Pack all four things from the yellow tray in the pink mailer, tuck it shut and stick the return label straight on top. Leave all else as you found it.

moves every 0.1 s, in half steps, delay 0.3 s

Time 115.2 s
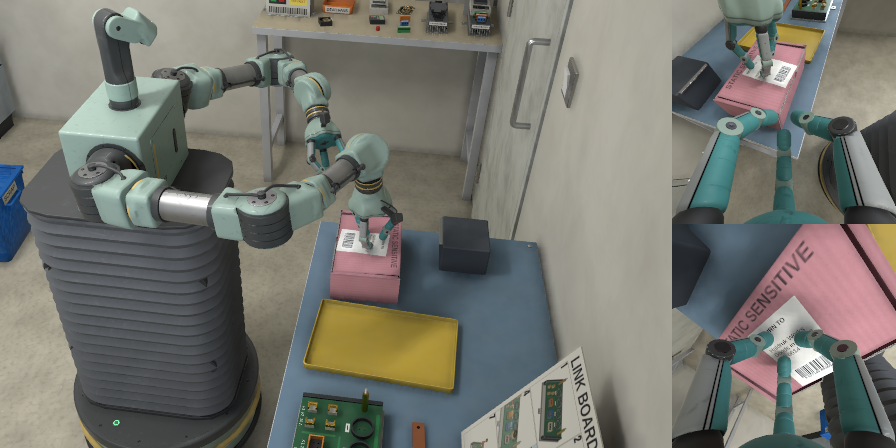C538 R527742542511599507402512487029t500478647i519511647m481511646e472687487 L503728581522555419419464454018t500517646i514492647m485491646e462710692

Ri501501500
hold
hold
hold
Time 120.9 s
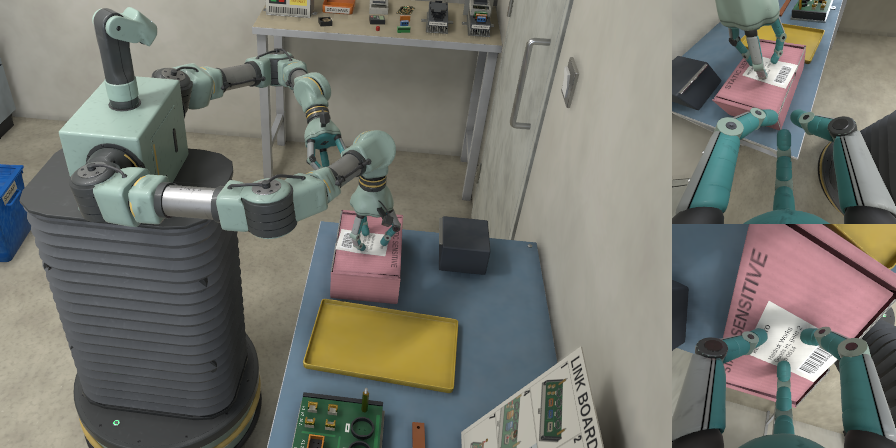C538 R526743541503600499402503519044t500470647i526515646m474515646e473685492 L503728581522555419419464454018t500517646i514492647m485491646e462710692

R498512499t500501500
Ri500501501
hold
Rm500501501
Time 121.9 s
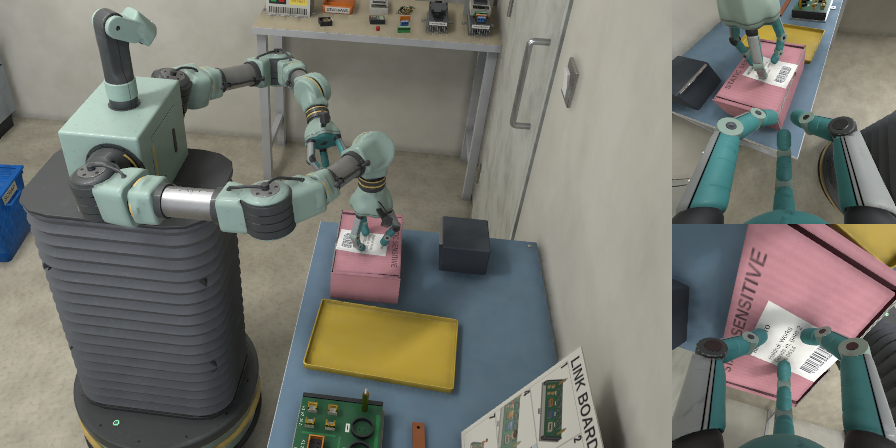C538 R526742541504600501402503519043t500470647i526515646m474515647e473686491 L503728581522555419419464454018t500517646i514492647m485491646e462710692

R467496502t500499500
R464502505i500500499m500499499
R474508502
R486512501
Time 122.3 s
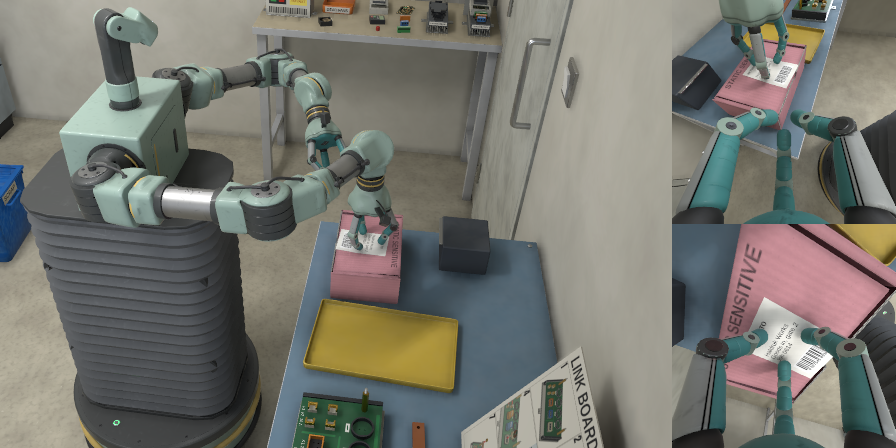C538 R523742541503600502402502519045t500470647i526516648m474516647e473685489 L503728581522555419419464454018t500517646i514492647m485491646e462710692

R496512499
R498514499
R498516499
R498518499
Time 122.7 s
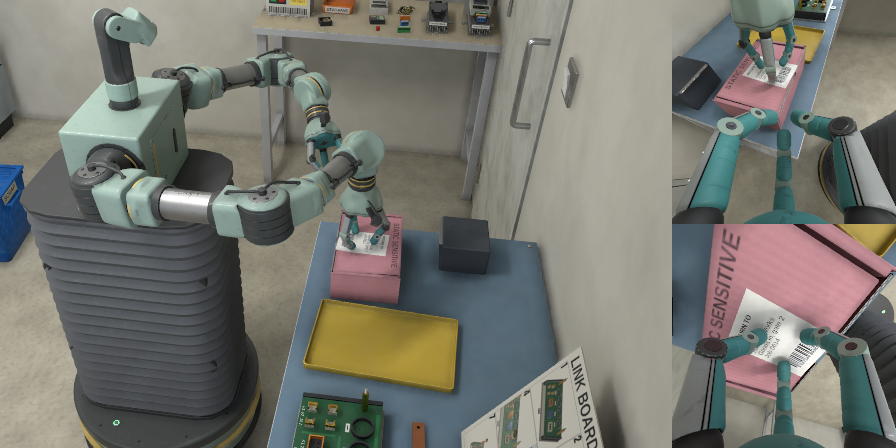C538 R520743542503600501402503519043t500470647i526514646m474515646e472686488 L503728581522555419419464454018t500517646i514492647m485491646e462710692

hold
R498518499t500501500
Rt500504499i496498500m505497499
Rt500505499i494497499m507496498
hold
R496516499t500505499
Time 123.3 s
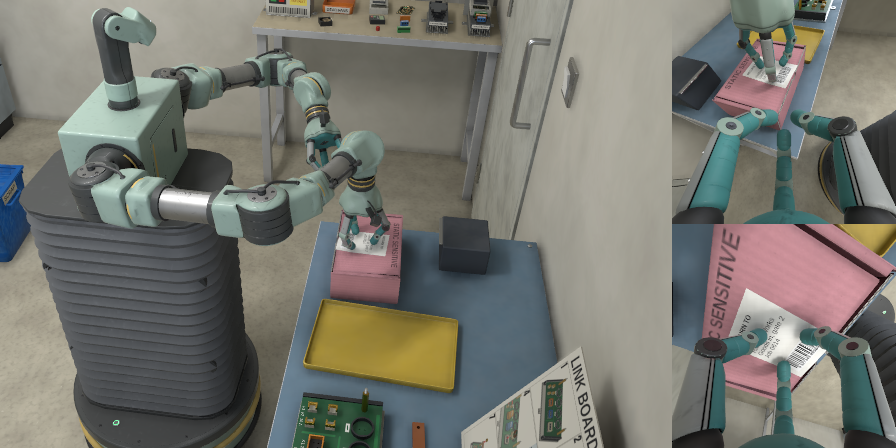C538 R520743542503600501402503519044t500470646i526514645m474515646e472686488 L503728581522555419419464454018t500517646i514492647m485491646e462710692

R494504500t500503500m501500500
R492494500t500501501i500500501m498501501
R486488501i502501501m497502501
R478488503499500502500t500496501i506503502m494504502
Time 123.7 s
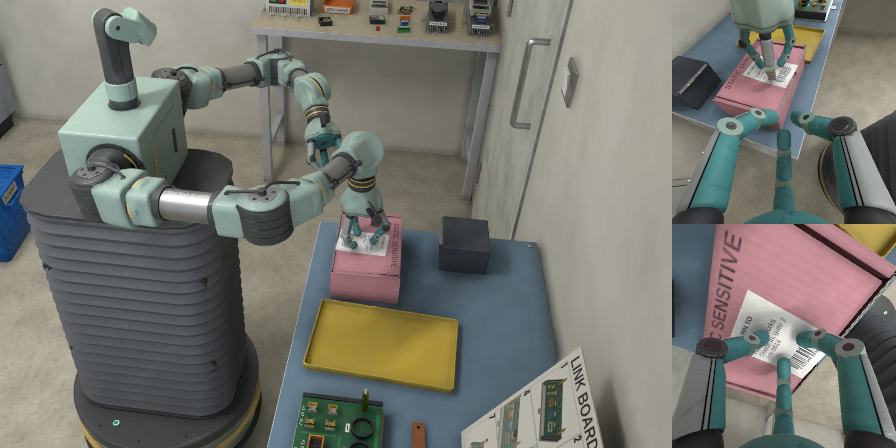C538 R521743542504600501402504520033t500473645i521512644m481511644e472686488 L503728581522555419419464454018t500517646i514492647m485491646e462710692

R470490503
R470496503
R480498501t500499500
hold
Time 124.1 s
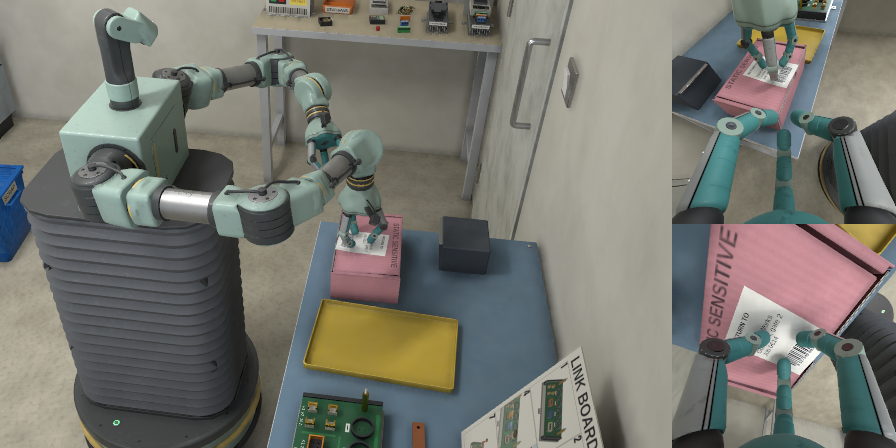C538 R518742543503600501402502519038t500472646i523513646m477513646e472685487 L503728581522555419419464454018t500517646i514492647m485491646e462710692

Ri500501500
hold
R496500499
R494504500500500498500
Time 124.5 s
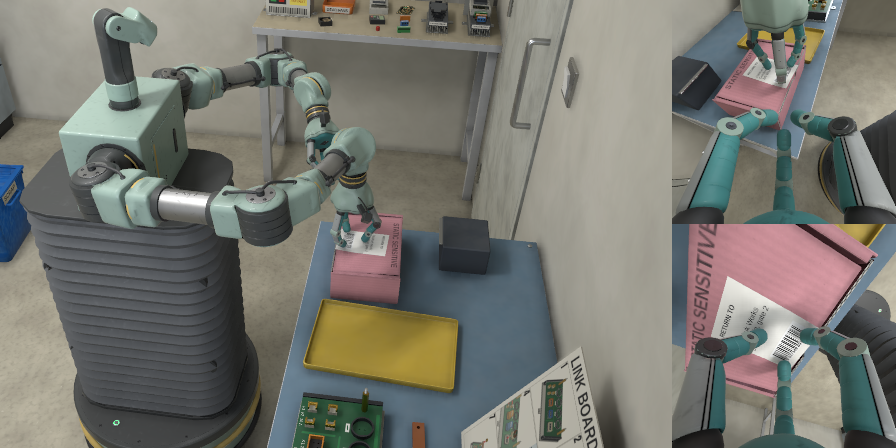C538 R515742543502600501402502520043t500470646i526515647m475515646e471685486 L503728581522555419419464454018t500517646i514492647m485491646e462710692

R493506498
R493504498
R496504499
Ri501501501m499500500
R498504499
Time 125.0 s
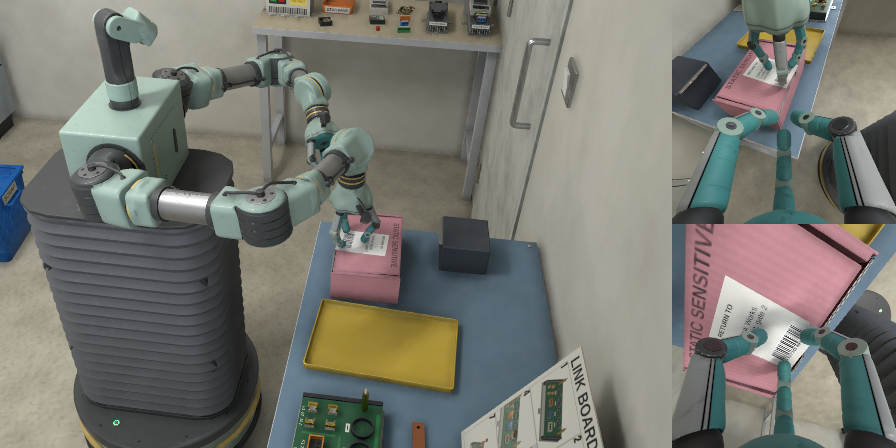C538 R515742543503600500402503520043t500470646i525514646m475515646e471685486 L503728581522555419419464454018t500517646i514492647m485491646e462710692

hold
hold
R498506499500500498500i502502502
R496508499499500494500
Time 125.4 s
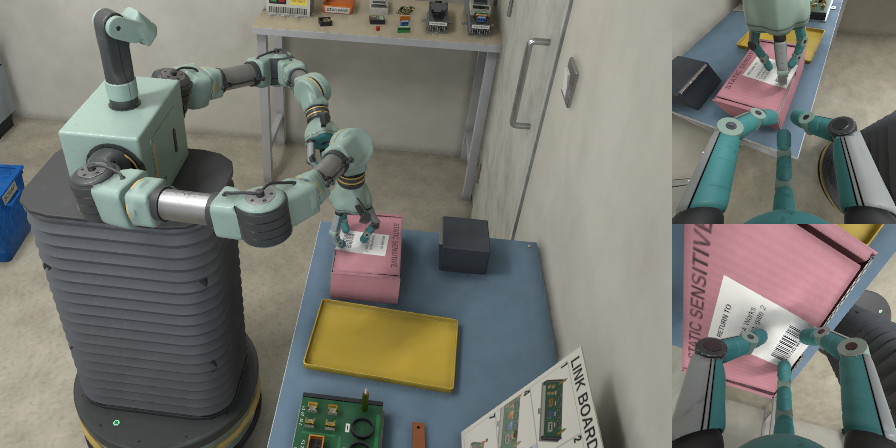C538 R515742543503600500402503520043t500470646i525514646m475515646e471685486 L503728581522555419419464454018t500517646i514492647m485491646e462710692

R498508499498500492500i502503502
R498510499498500492500m498501501
R501512498
hold
R502510500
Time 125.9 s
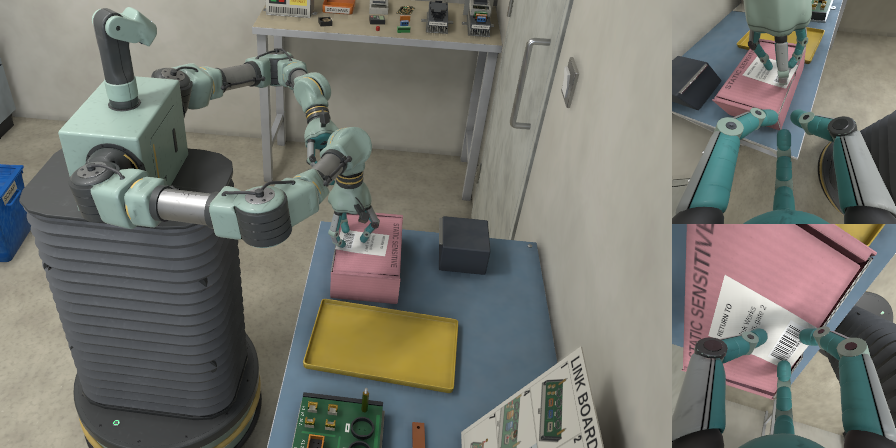C538 R514742543506600499402506519043t500470646i525514646m475515646e471685486 L503728581522555419419464454018t500517646i514492647m485491646e462710692

Ri502502502
Rm498499501
R500510498m498499501
hold
